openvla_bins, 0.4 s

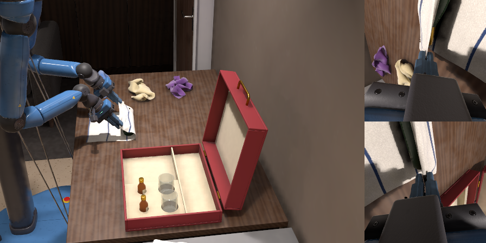R -280 13 2044, 65 60 47, 75 -60 -28, 8. L -305 -97 2219, 65 60 47, -75 60 27, 2. Base. Camera 1172, 1 -85 -53

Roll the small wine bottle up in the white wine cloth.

114 132 129 127 133 121 17 114 132 129 129 133 121 0 128 128 128
